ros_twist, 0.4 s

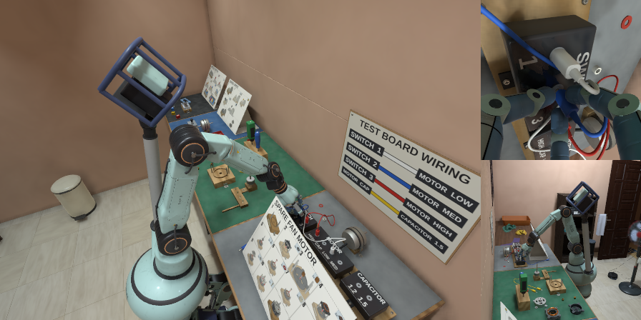R 482 -7 76, 47 -22 -86, 77 -38 51, 14, tips 0 -15 145, 14 6 145, -14 6 145. Base. Camera 101 -639 899, 18 78 -59, 95 -29 -9

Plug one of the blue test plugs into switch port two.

twist: {linear: {x: 0.001, y: 0.000, z: 0.035}, angular: {x: 0.00, y: 0.00, z: 0.00}}
gripper: {position: 0.025}
thumb: {thumb_x: 0.000, thumb_y: 0.000, thumb_z: 0.000}
index: {index_x: 0.002, index_y: 0.002, index_z: 0.000}
middle: {middle_x: -0.002, middle_y: 0.003, middle_z: 0.002}
cmd_vel: {linear: {x: 0.000, y: 0.000}, angular: {z: 0.000}}
